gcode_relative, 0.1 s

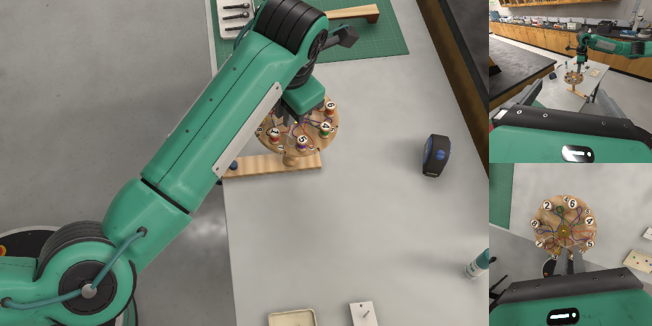R 726 81 212, 3 10 -99, 51 -86 -6, 10. L 544 432 428, 56 -78 -29, -83 -53 -18, 110. Camera 626 -370 857, 3 50 -87, 99 -11 -2

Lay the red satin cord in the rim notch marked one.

T1 G91 G1 X0.6 Y-0.1 Z-7.4
